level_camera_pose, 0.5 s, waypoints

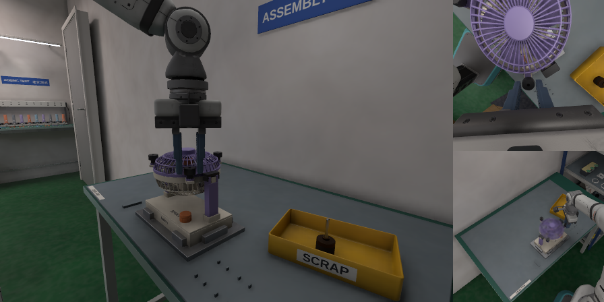R -68 109 401, -1 100 0, 98 1 19, 26. Base. Camera 275, 0 19 98, 100 -1 0
R483527350499600500598501519026 B500500500

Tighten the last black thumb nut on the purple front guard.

R482513351499600500600501491026
